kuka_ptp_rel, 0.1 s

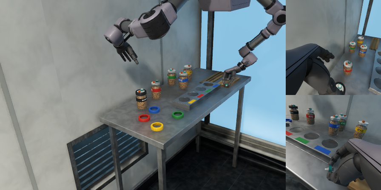R joints -51 26 95 111 -27 -76, 68 -253 44, -1 47 -88, 98 19 9, 5, tips 14 32 124, 22 61 125, 5 44 69, -11 40 61, -27 38 55. L joints -15 64 116 100 -61 -18, 351 330 321, -32 -38 -87, -77 64 0, 96, tips 15 12 123, 26 -105 124, 5 -106 125, -16 -106 122, -40 -102 103. Torso joints 742. Base. Camera -602 1303 687, 63 -67 -39, -75 -66 -7

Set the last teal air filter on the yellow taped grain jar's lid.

R: PTP_REL {A1 -0.13, A2 -1.52, A3 3.82, A4 -11.86, A5 0.51, A6 5.77}
R: GRIP(0.0)
R: SET_index({index_x 0.0, index_y -1.1, index_z 0.8})
R: SET_middle({middle_x 0.0, middle_y 0.0, middle_z -1.0})
R: SET_ring({ring_x 0.0, ring_y 1.0, ring_z 0.1})
R: SET_little({little_x 0.0, little_y 1.0, little_z -1.7})
L: PTP_REL {A1 0.06, A2 0.00, A3 -0.03, A4 0.01, A5 -0.04, A6 0.00}
